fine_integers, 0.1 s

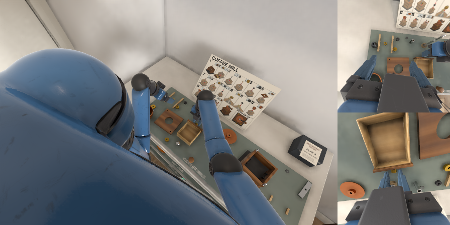R 504 202 64, 0 -1 -100, -1 100 -1, 25. L 437 397 205, 57 -5 -82, -9 -100 0, 94. Base. Camera 82 47 807, 40 37 -84, 67 -74 0
50443,20228,6358,-231,31391,-83,2486,43665,39684,20536,29703,-1285,9306,9400,0,0,0

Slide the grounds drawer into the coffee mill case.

50411,20278,4674,-233,31376,-56,2486,43682,39683,20508,29704,-1288,9304,9400,-5,-10,-1
